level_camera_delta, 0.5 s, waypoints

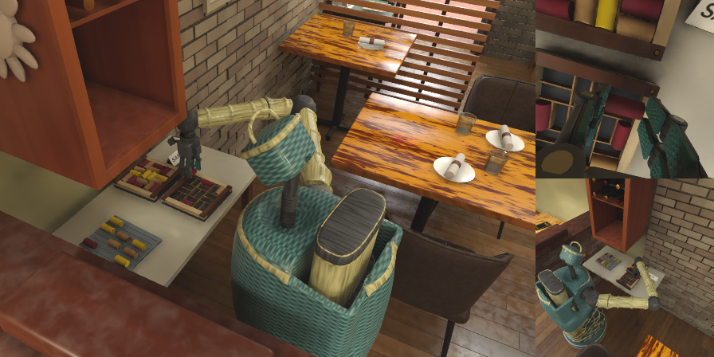R -262 1118 1383, 0 100 0, 47 0 88, 48. Base. Camera 1202, 3 64 77, 100 -5 0

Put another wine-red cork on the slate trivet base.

R500514501500500500491 B501500500
